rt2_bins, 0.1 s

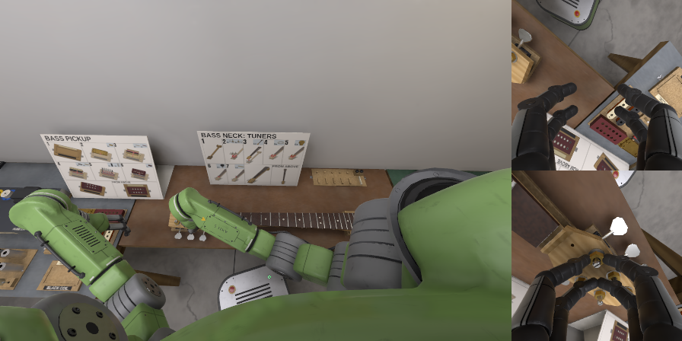R 388 140 64, 17 12 -98, -58 81 0, 14, tips 18 -15 146, 18 15 146, -18 7 143, -18 -5 143. L 386 412 134, 0 0 -100, -39 92 0, 55, tips 19 36 147, 18 -36 147, -18 -36 147, -18 35 147. Base. Head -16 57. Camera 100 -17 795, 52 -15 -84, -28 -96 0

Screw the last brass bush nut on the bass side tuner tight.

0 129 125 128 128 128 84 254 128 128 128 128 128 128 128 128 128 128 128 128 128 128 128 128 128 128 143 128 128 128 128 128 128 128 128 128 128 128 128 128 128 128 128 128
